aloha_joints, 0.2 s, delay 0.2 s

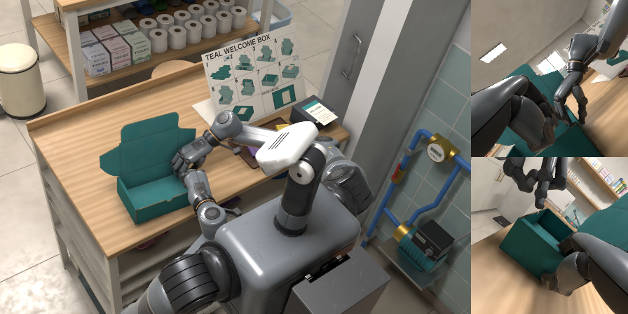R joints 46 42 -61 55 -47 61 78, 594 -102 29, 3 32 -95, 0 95 32, 6, tips 17 39 122, 25 62 125, 6 61 124, -14 61 121. L joints 16 23 -66 107 -53 -60 79, 501 -66 110, 67 -11 -74, -71 21 -67, 0, tips 27 -42 82, 23 -47 124, 6 -44 75, -13 -40 67. Torso joints 745. Base. Camera -357 536 1357, 51 -45 -73, -57 -81 10
[0.281, 0.403, -1.149, 1.862, -0.930, -1.039, 1.373, 0.00, 0.027, -0.042, 0.082, 0.023, -0.047, 0.124, 0.006, -0.044, 0.075, -0.013, -0.040, 0.067, 0.802, 0.739, -1.058, 0.952, -0.818, 1.065, 1.365, 0.06, 0.017, 0.039, 0.122, 0.025, 0.062, 0.125, 0.006, 0.061, 0.124, -0.014, 0.061, 0.121, 0.745, 0.000, 0.000, 0.000]

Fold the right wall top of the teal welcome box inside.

[0.293, 0.366, -1.162, 1.808, -0.974, -1.039, 1.406, 0.00, 0.027, -0.042, 0.080, 0.023, -0.049, 0.125, 0.006, -0.044, 0.074, -0.013, -0.040, 0.067, 0.800, 0.737, -1.057, 0.946, -0.816, 1.067, 1.359, 0.00, 0.017, 0.043, 0.121, 0.025, 0.057, 0.123, 0.006, 0.058, 0.123, -0.014, 0.060, 0.120, 0.745, 0.000, 0.000, 0.000]
